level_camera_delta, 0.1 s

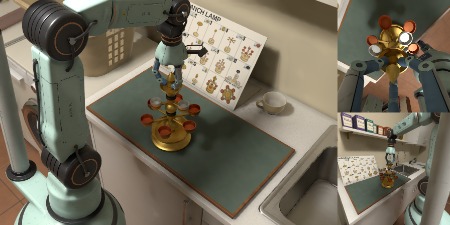R 7 745 917, -1 100 1, -56 0 -83, 21, tips 0 -20 146, 15 9 145, -17 9 146. Base. Camera 1014, 0 69 72, 100 0 0

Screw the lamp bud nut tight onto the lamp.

R500499501500500500486t500502499i498498499m503498499 B500500500
